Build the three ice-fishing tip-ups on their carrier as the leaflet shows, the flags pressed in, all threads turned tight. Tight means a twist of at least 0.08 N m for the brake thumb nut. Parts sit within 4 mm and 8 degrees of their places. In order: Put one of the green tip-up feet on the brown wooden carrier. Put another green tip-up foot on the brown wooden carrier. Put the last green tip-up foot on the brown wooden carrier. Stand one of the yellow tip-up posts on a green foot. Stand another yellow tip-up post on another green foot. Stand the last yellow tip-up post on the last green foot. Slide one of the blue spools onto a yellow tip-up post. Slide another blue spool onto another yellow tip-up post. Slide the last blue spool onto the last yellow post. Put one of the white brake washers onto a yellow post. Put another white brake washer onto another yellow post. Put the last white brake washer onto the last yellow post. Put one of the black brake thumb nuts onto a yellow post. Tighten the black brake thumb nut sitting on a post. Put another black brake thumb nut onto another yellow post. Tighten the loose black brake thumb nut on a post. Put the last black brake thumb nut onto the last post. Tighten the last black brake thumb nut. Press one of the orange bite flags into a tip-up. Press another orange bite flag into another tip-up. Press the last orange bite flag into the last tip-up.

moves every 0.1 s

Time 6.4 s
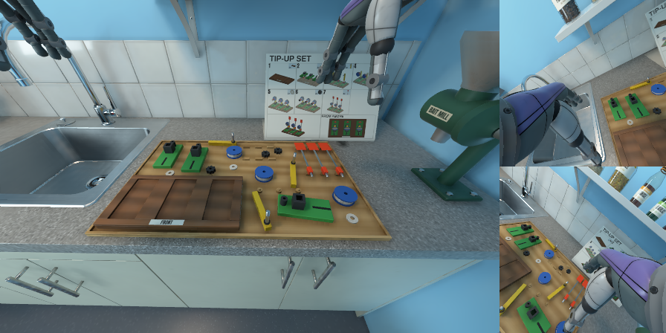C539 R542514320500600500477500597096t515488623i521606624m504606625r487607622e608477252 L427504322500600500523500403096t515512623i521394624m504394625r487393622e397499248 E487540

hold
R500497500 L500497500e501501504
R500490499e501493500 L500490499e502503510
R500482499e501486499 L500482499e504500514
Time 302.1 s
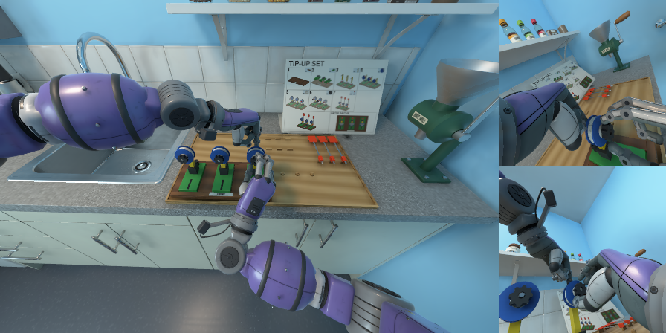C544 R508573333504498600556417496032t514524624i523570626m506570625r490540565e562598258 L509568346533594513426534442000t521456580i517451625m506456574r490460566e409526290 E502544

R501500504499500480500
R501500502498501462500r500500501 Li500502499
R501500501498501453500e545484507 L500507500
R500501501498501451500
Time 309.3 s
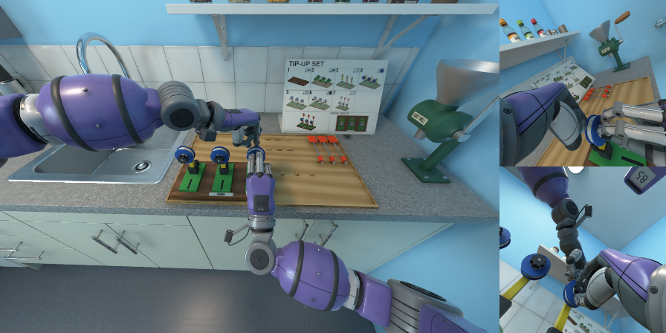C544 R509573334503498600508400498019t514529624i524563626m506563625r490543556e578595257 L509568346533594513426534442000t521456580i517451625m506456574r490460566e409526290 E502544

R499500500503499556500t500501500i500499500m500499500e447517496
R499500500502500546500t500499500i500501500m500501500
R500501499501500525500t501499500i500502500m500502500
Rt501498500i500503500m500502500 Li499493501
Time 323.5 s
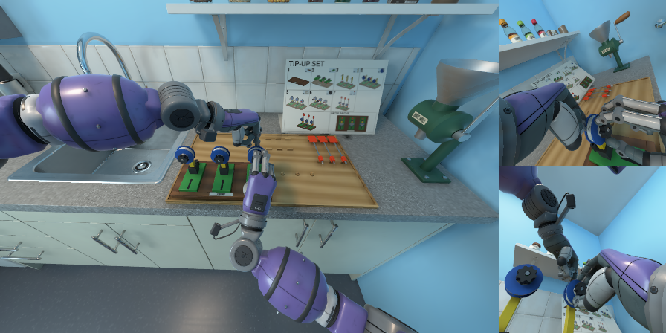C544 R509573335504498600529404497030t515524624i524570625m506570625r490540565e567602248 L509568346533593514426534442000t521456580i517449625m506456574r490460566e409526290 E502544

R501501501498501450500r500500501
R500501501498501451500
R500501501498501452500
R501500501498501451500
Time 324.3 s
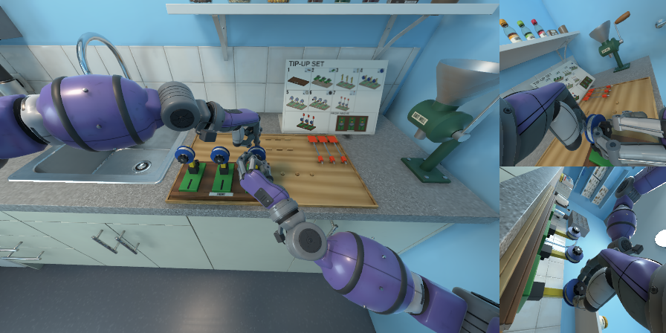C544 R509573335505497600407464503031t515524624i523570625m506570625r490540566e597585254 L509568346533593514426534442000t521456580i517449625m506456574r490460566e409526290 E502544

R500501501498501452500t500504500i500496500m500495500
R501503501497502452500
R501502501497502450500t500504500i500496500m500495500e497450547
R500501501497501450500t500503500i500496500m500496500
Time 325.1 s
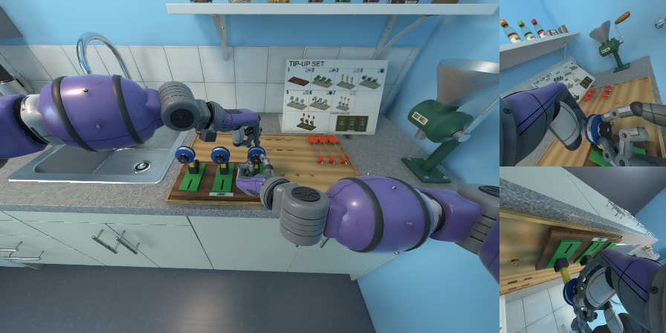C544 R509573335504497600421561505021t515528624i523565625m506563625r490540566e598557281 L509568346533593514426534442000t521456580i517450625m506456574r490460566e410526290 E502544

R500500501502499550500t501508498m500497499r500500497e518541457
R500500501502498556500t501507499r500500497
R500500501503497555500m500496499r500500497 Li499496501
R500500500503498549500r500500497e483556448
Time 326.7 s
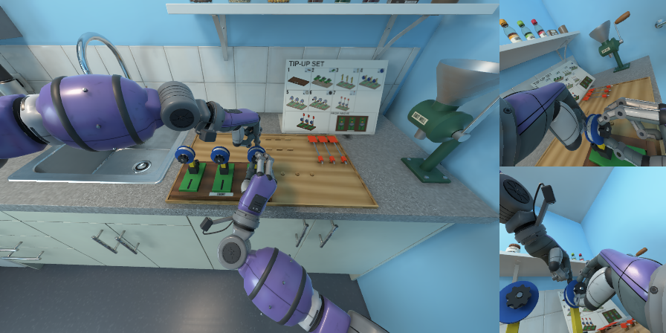C544 R509573334503497600558419496023t514527624i524565625m507565625r490542557e555604246 L509568346533593514426534442000t521456580i517449626m506456574r490460566e410526290 E502544

R501501501499501502500t501498500i500503500m500503500
hold
hold
R499501502t500499500i500501500m500502500r500499503
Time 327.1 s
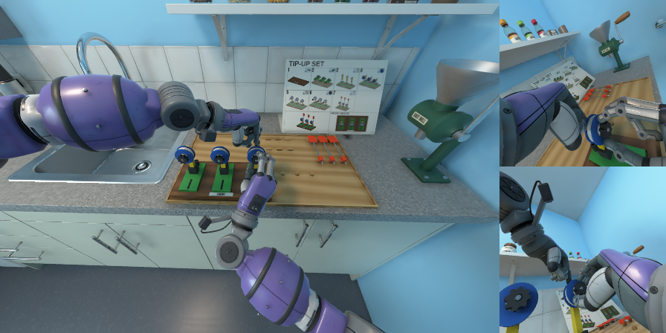C544 R509573334504498600559420496027t515526624i524568625m507568625r490541557e554604246 L509568346533593514426534442000t521456580i517450625m506456574r490460566e409526290 E502544

R499501502500500496500t500499500r500499505
R500501501499500478500i500501500r500499506
R501501501498501461500t500499500r500500505
R501501501498501452500r500500504
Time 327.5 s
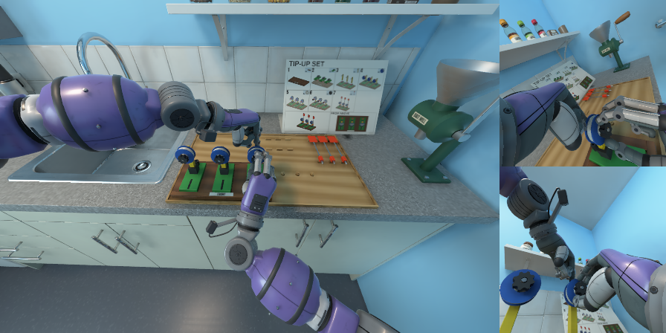C544 R509573335504498600541409497029t515525624i524569625m507569625r490540563e562603246 L509568346533593514426535442000t521456580i517450625m506456574r490460566e410526290 E502544

R500500501499501451500 Li499497501
R500500501499501451500i500501501
R500501501498501451500 Li499498500
R501501501498501451500e540484500 Li500500499
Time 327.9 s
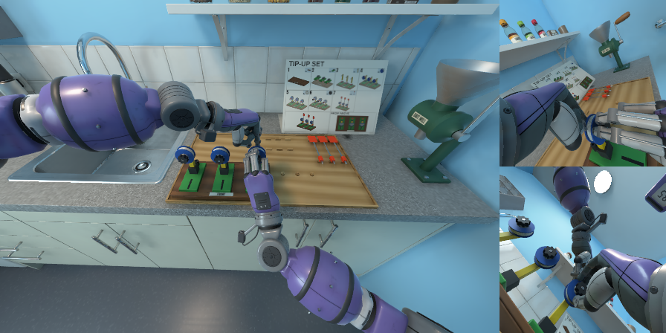C544 R509573335505498600461408500030t515524624i524570626m507569625r490540566e581598246 L509568346533593514426535442000t521456580i516448626m506456574r490460566e409526290 E502544

R501501501498501453500 Li500501499
R500500501499501456500e528484504 Li500502499
R500499500499500458500e528477515
R499499500499501458500e531465530 Li500503500
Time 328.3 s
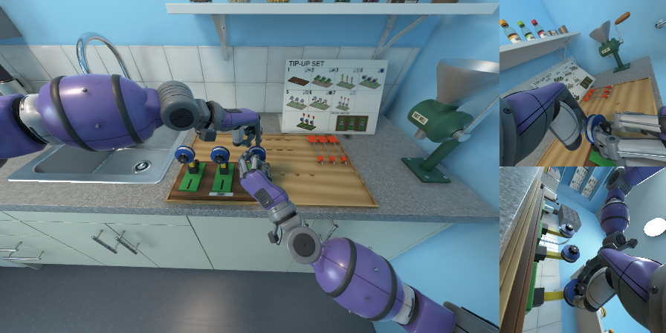C544 R509573335504497600413451502030t515524624i524570626m507569625r490540566e594590249 L509568346533593514426535442000t521456580i516447625m506456574r490460566e409526290 E502544

R500500501499501457500 Li500504499
R500501502498501455500t500504501i500493500m500495500
R501502501497502453500 Li500504499
R501502501497502451500t500505500i500494499m500495500e499449549
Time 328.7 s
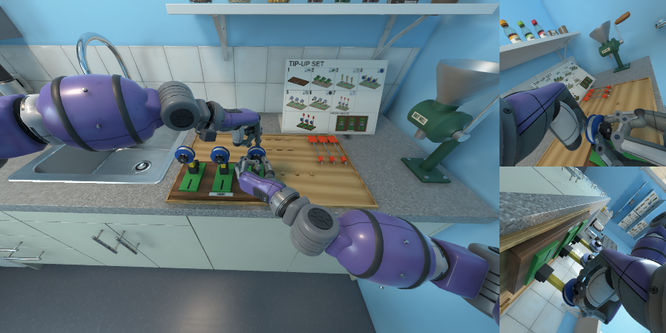C544 R509573335504496600401516505024t515527625i524565626m507566625r490540566e602571267 L509568346533593514426535442000t521456580i517449625m506456574r490460566e409526290 E502544

R500502501497501451500t500503499m500499499 Li501505499
R500501501498501459500t500509497i499495498m500497498r500500499
R499500501498500479500t501516495i499492498m499494497r500500497 Li501505498
R499500501499500505500t501518494i498491497m499492497
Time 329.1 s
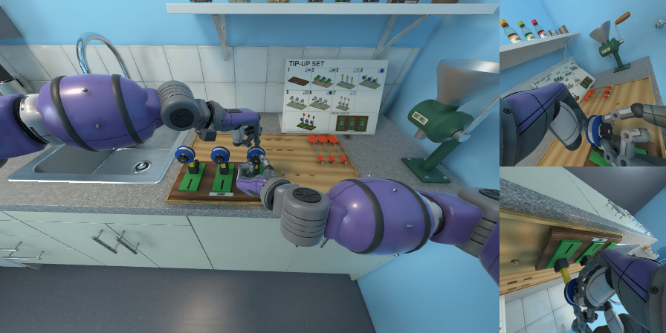C544 R509573335503496600424565505019t516530624i524563625m506564624r490540564e598557281 L509568346533593514426535442000t521456580i517451625m506456574r490460566e410526290 E502544

R500500501501500533500t500514496i499493498m500493498r500500497 Li500504498
R500499502502499550500t500511497i499495498m500494498r500500497e517541457 Li501506498
R500498501502498556500i499494498 Li501505498
R499498501503498554500t501513496i498493498m500493497r500501497 Li501507498
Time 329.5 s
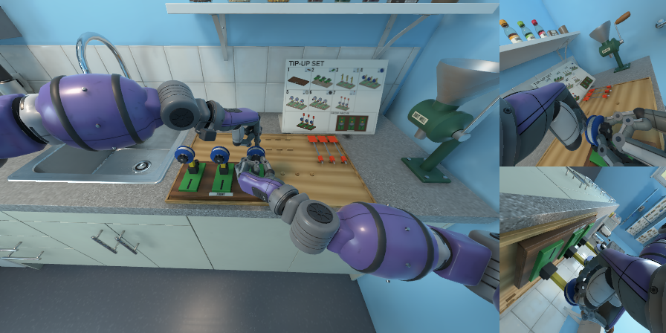C544 R509573335504497600400507505018t516530624i524563625m506564625r490540561e602572265 L509567346533593514426535442000t521456580i517450625m506456574r490460566e409526290 E502544

R499499500503498546500t500515495i498492498m500492497e480554448 Li501505498
R500500500503498542500r500501497e470548452 Li501506498
R501500500502499538500e468538463
R501500500501500534500r500501498
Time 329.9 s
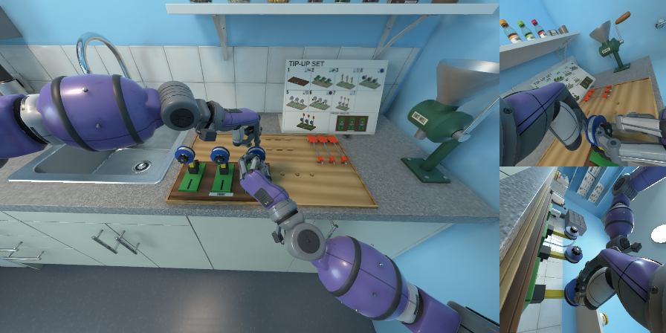C544 R509574335504498600416446502018t515530624i524562625m507564625r490542557e591593246 L509568346533593514426535442000t521456580i517451625m506456574r490460566e409526290 E502544

R500500501502500533500e480513494
R500499501502499533500 Li501507498
R500499500502499532500t503516496m499491497r500501499
R500499500502499533500
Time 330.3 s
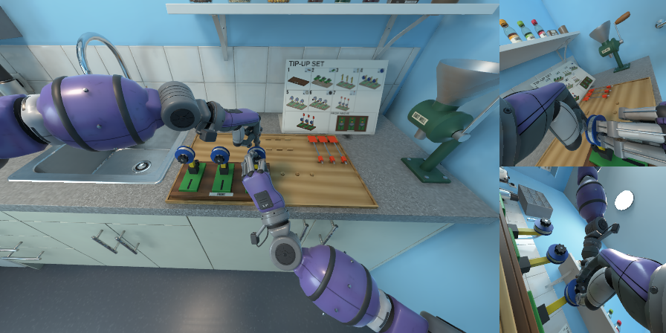C544 R509574335504498600450414500018t512530623i524562625m507565625r490543556e583598245 L509568346533593514426535442000t521456580i517452625m506456574r490460566e409526290 E502544

R500499501501499532500t504510498i499495499m499494498
R501499501501499533500t505512496i499494498m500493497 Li501505498
R501500501501499532500t507515496m500492497 Li500504499
R500500501501500532500t508517495i498493498 Li501505498
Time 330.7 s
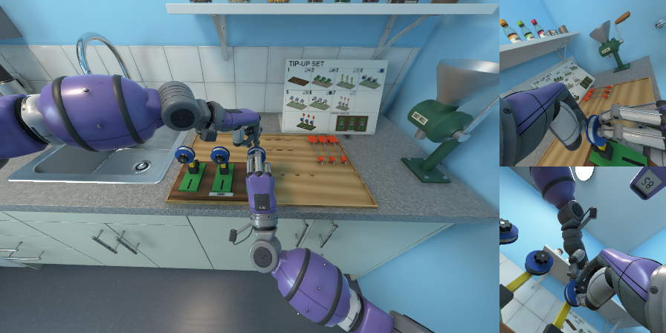C544 R509573335503497600495400498017t511530624i524561625m506564625r490543556e572601246 L509568346533593514426535442000t521456580i517453624m506456574r490460566e410526290 E502544

R500500501501500527500i498493498 Li500504499
R500500501500500496500t510517496m499491497 L500501501500500500500i501505498
Rt513517495m499490496 Li501506498
hold
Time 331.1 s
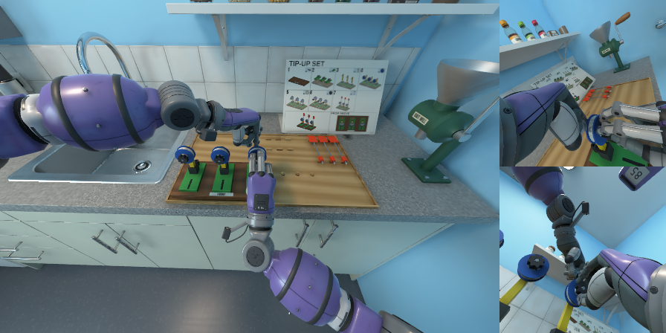C544 R509573335504497600504400497017t510531624i524561625m506564625r490543556e570602245 L509567346533593514426535442000t521456580i518455623m506456574r490460566e409526290 E502544

Li500503499
R499501500t512516495i498492497 Li500502499
hold
Rt509513497i498494498m500493497
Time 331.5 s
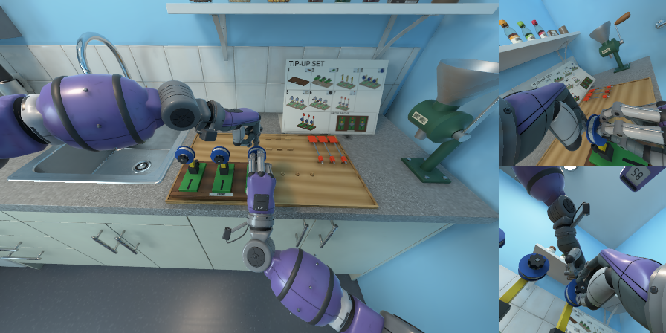C544 R509573335504497600503400497017t511530624i524561625m506564625r490543556e570602245 L509567346533593514426535442000t521456580i518456623m506456574r490460566e410526290 E502544

Rt503504499i499498499m500498499 L500501500i500499500
Rt500499500i500501500m500501500 Li499498501
Rt500499500i500501500m500501500 Li499497501
Rt501498500i500502500m500501500
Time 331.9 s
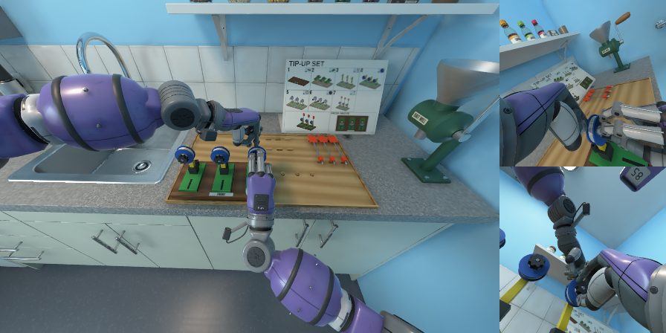C544 R509573335504497600503400497021t510529624i524563625m506566625r490543556e570602246 L509567346533593514426535442000t521456580i518455624m506456574r490460566e410526290 E502544

Rt501498500i500502500m500502500 Li500499500
Rt501495500i500506500m500504500r500499502
Rt502496500i500507500m500504500r500499505
Rt504496501i499505500m500502500r500497506
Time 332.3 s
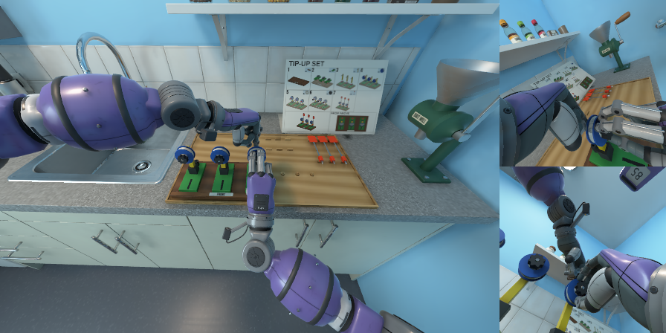C544 R509573335504497600503400497031t512524624i524569625m507570625r490542559e570602245 L509568346533593514426535442000t521456580i518456623m506456574r490460566e410526290 E502544

Rr500498506 Li499498501
Rt502500500m500499500r500499505 Li499497501
Rt501501500i500499500r500500504
R500500499 Li499496501
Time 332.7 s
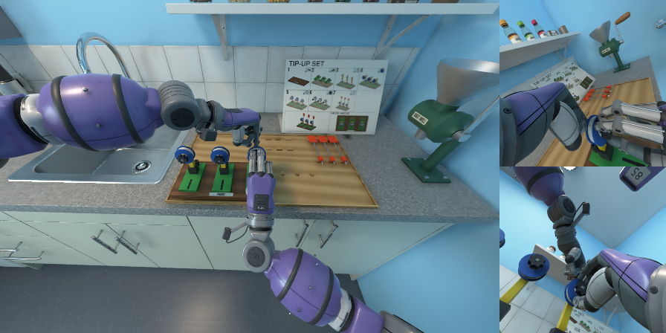C544 R509573335504497600503400497031t515523624i524570625m507570625r490540565e570602246 L509567346533593514426535442000t521456580i518455624m506456574r490460566e410526290 E502544

hold
Li499496501
Li499495501
hold
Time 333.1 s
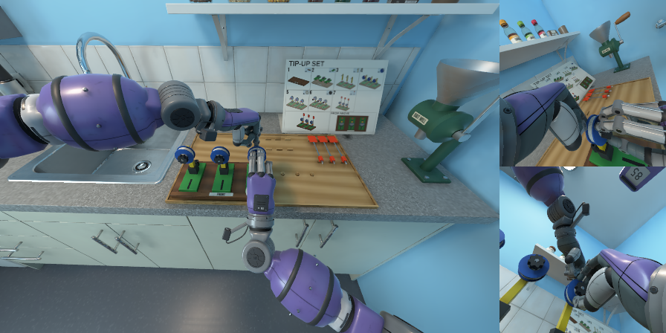C544 R509573334504497600503400497031t515524624i524569625m506570625r490540566e570602245 L509568346533593514426535442000t521456580i518454624m506456574r490460566e410526290 E502544

Rt500499500i500501500m500501500
R500501496 L500496500i499494502
R500501491499500500500t500501500i500499500m500499500 L500490500
R503501486497502502500t500505500i500496500m500495500 L499482501i499496501
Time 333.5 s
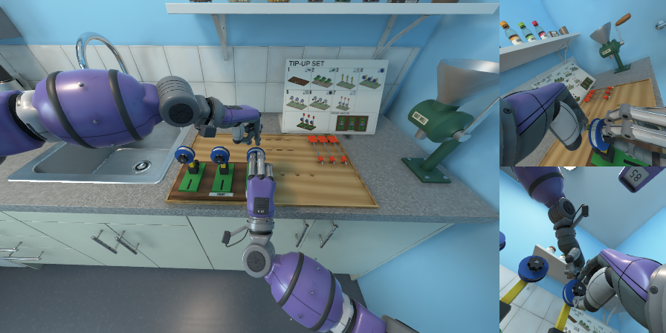C544 R509574332504499600504400498030t515524624i524569625m507569625r490540566e570602244 L509565346533593514426534442000t521456580i517449625m506456574r490460566e409526290 E502544

R506501483495505506500 L498475501i500501500
R513501488492508509500i500499500m500499500 L493473502i500503499
R521502498489510511500t500499500m500499500 L487477504
R528502508487511513500t500503500i500499500m500498500 L478483507
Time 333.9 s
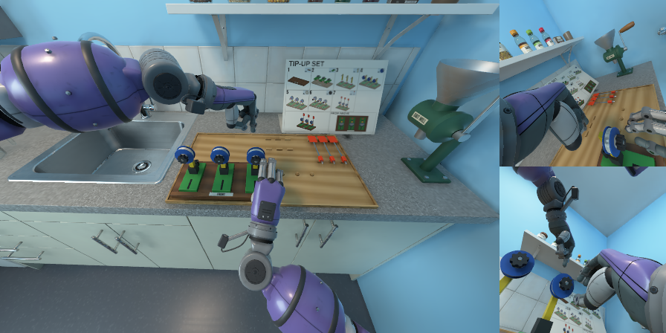C544 R517575329515513598518402510024t515527624i524567625m507566625r490540566e567605236 L505554347533593514426535442000t521456580i517452625m506456574r490460566e408522288 E502544

R531503515485513515500t501510497i499495499m500494498r500500498 L470487511e486497488
R532502518484514516500t500501500i500501500m499500500r500500499e481502505 L462489514
R532502520484515515500i500500501m500502501r500500501e488498519 L458490514
R533502522484515515500m500503501e492494529 L457490514
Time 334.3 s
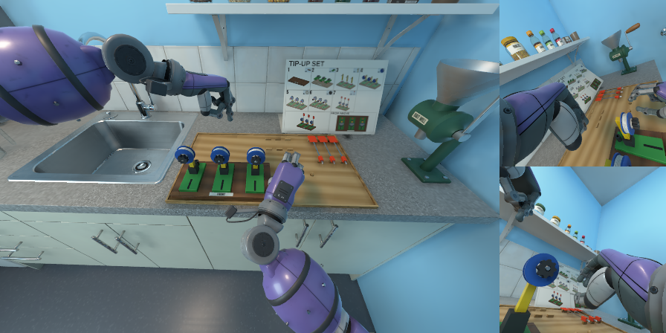C544 R531577336528540587543414525021t515530624i523566626m506565625r490540566e560605238 L489549353533593514426535442000t521456580i517452625m506456574r490460566e402522283 E502544

R532503522484515516500i500499500r500500501e494492534 L459492514
R532502521484515516500t500499500e495489537 L468494511
R532502521484515515500e494488536 L480496507
R532502522484514515500e487487533 L490497504
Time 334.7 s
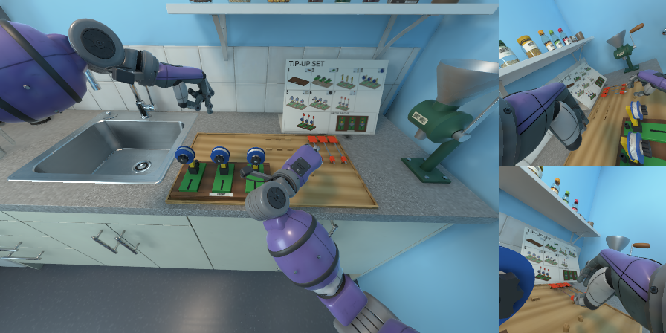C544 R545579345533565568568433531022t515529624i523565625m506565625r490540566e558601253 L477547357533593514426535442000t521456580i517452625m506456574r490460566e398523280 E502544

R532503522483515515500e482486532
R532504522484515515500
R532505521485515515500
R532506521484515515500
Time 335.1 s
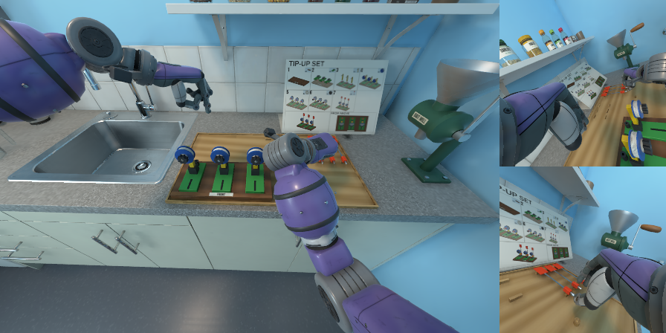C544 R559582353528586543587459527022t515528624i523565625m506565625r490540566e551594266 L476547357533593514426535442000t521456580i517452625m506456574r490460566e398523279 E502544

R533506521484515515500e499471538
R533507521485516515500e505467538
R534508521485516514500e508463537
R532510520486515514500e507461534
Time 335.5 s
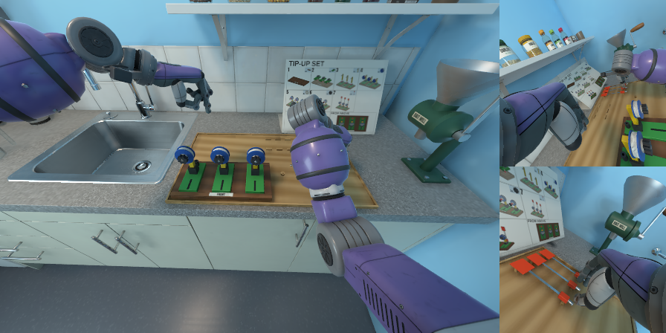C544 R572586361514598516598484512022t515528624i523565625m506565625r490540566e552580282 L476547357533593514426535442000t521456580i517452625m506456574r490460566e398523279 E502544

R530511518487515514500
R523511513489512511500
R515509509493508507500
R507506504497504503500
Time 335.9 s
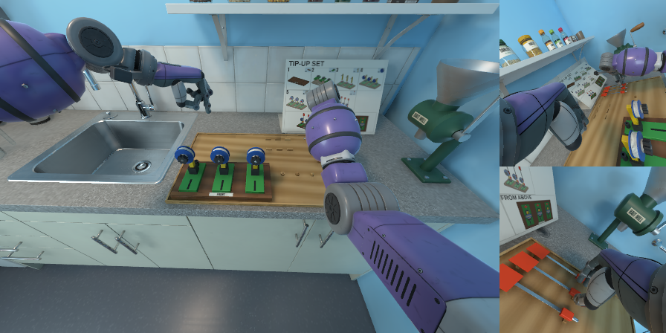C544 R580590366500600501600500497022t515528624i523565625m506566625r490540566e554565293 L476547357533593514426535442000t521456580i517452625m506456574r490460566e398523279 E502544

R502502501499501501500
hold
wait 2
Lt500500504i500495502m500500502
Lt499504522i499479504m499498515
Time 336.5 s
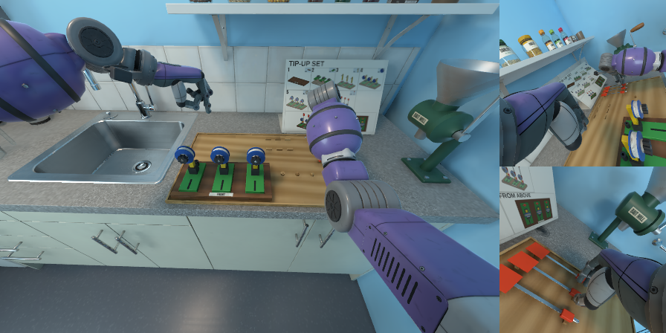C544 R581591366500600500600500497022t515528624i523565625m506566625r490540566e554564294 L476547357533593514426535442000t521456581i517450625m506456575r490460566e398523279 E502544

Lt496524540i502461503m499481539
Lt495548537i503456500m500457546
Lt496550519i504466497m501447531
Li503478496m501458511
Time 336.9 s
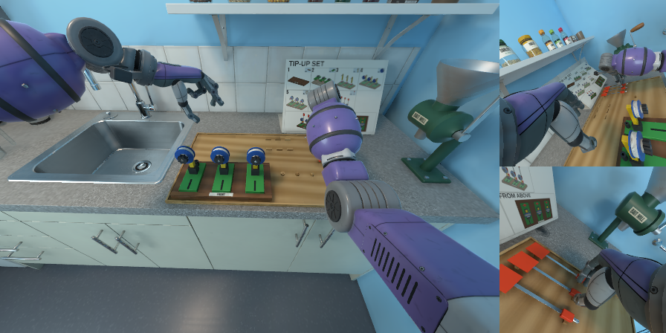C544 R581591366500600500600500497022t515528624i523565625m506565625r490540566e554564294 L476547357533593514426535442072t516499626i520406628m505417624r490460566e398523279 E502544

Lt499514498i504488497m501477501
hold
hold
hold
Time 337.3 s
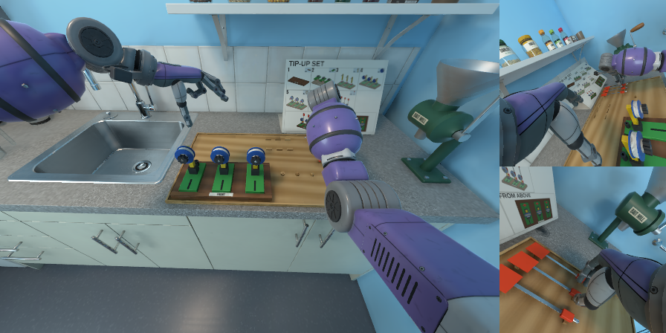C544 R581591366500600500600500497022t515528624i523565625m506565625r490540566e554564294 L476547357533593514426535442096t515512623i524395624m506394626r490460566e398523279 E502544

hold
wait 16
R500508501
R500515501t500502500i500498500m500497500
R500516500t500504500i500495500m500495500
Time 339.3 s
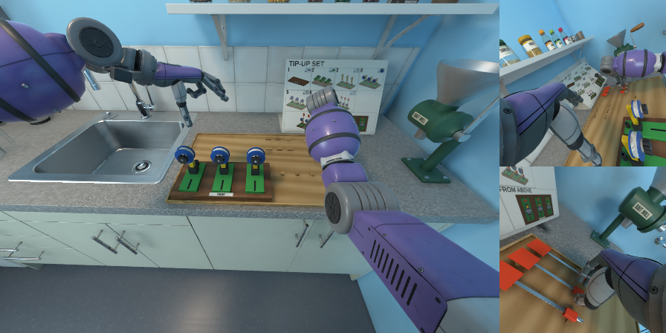C544 R581594366500600500600500497021t515529624i523565625m506565625r490540566e554565293 L476547357533593514426535442096t515512623i524395624m506394626r490460566e398523279 E502544

R500511500t500504500m500495500
R500506500t500504500i500495500m500495500
R500502500t500504500i500495500m500495500
Rt500504500i500495500m500495500
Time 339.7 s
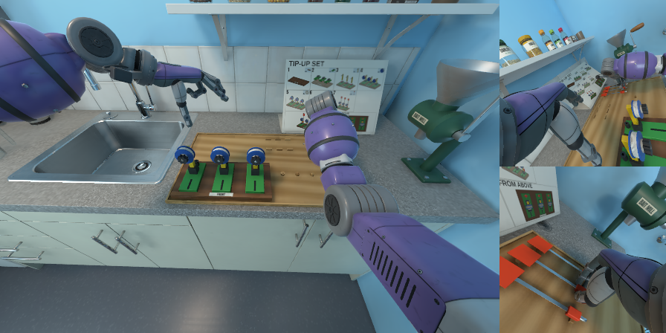C544 R581597366500600500600500497010t515533624i524558626m506559626r490540566e554566293 L476547357533593514426535442096t515512623i524395624m506394626r490460566e398523279 E502544

Rt500501500i500499500m500499500
Rt501508497i499497498m500496497r500500499
Rt502515495i499493497m499493496r500500497
Rt502519493i498490496m499490495
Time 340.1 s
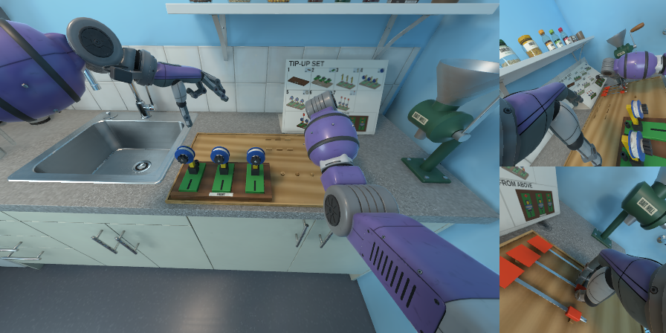C544 R581597366500600500600500497008t515535624i524558625m506559625r490540565e554566293 L476547357533593514426535442096t515512623i524395624m506394626r490460566e398523279 E502544

Rr500500497
Rm500489495r500500497
hold
Rm499489495r500500497
